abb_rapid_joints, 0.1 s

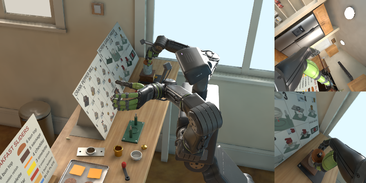R joints 102 109 -90 101 56 -78 75, 322 -679 131, 24 3 -97, 21 -98 2, 51, tips 16 14 124, 24 80 125, 7 81 125, -10 43 56, -22 41 51. L joints 9 146 53 140 -109 109 16, 319 251 537, 98 12 17, 13 -99 -9, 96, tips 15 12 123, 21 -106 124, 4 -106 125, -13 -107 122, -28 -104 102. Torso joints 394. Base. Camera 79 1352 1291, 13 -82 -56, -99 -15 1
T_ROB_R: MoveAbsJ [102.4,108.6,-90.3,101.4,55.8,-77.5,75.2], vmax, fine, tool0;
T_ROB_R: g_MoveTo 51.4;
T_ROB_R: Set_thumb [15.7,14.1,124.3];
T_ROB_R: Set_index [23.6,80.3,125.4];
T_ROB_R: Set_middle [6.5,80.8,125.4];
T_ROB_R: Set_ring [-10.1,43.3,55.5];
T_ROB_R: Set_little [-21.7,41.4,50.7];
T_ROB_L: MoveAbsJ [8.9,146.4,52.6,139.6,-108.7,109.1,15.6], vmax, fine, tool0;
T_ROB_L: g_MoveTo 96.0;
T_ROB_L: Set_thumb [15.0,12.0,123.1];
T_ROB_L: Set_index [21.1,-105.6,124.2];
T_ROB_L: Set_middle [4.0,-106.2,125.3];
T_ROB_L: Set_ring [-12.6,-106.9,121.5];
T_ROB_L: Set_little [-28.1,-104.4,102.2];
Set_torso [394.3];
Set_base [0.0,0.0,0.0];

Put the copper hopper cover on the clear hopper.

T_ROB_R: MoveAbsJ [102.4,108.6,-90.3,101.4,55.8,-77.5,75.3], vmax, fine, tool0;
T_ROB_R: g_MoveTo 52.6;
T_ROB_R: Set_thumb [15.8,12.1,124.4];
T_ROB_R: Set_index [23.6,82.3,125.4];
T_ROB_R: Set_middle [6.5,82.8,125.4];
T_ROB_R: Set_ring [-10.3,43.6,55.3];
T_ROB_R: Set_little [-21.2,41.4,50.7];
Set_base [-0.1,0.0,0.0];
